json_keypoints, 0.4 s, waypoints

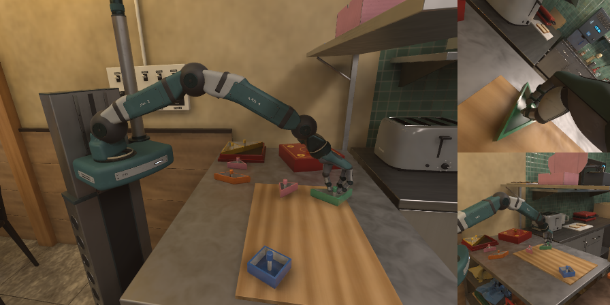R 708 378 55, 0 0 -100, 88 48 0, 8, tips 15 32 125, 21 54 126, 4 56 126. Base. Camera 866 -381 431, -58 74 -32, 79 61 -4
{"arm": {"points": [707.7, 377.3, 175.0, 695.7, 371.0, 55.0, 720.3, 384.6, 55.1], "thumb": [15.2, 32.1, 124.8], "index": [21.3, 54.4, 126.1], "middle": [3.8, 56.0, 125.6]}, "base": [0.0, 0.0, 0.000]}

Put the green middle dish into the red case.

{"arm": {"points": [707.8, 376.8, 181.1, 699.3, 372.6, 61.1, 716.8, 382.3, 61.2], "thumb": [16.2, 40.0, 122.0], "index": [21.2, 50.8, 123.5], "middle": [3.8, 52.8, 124.4]}}
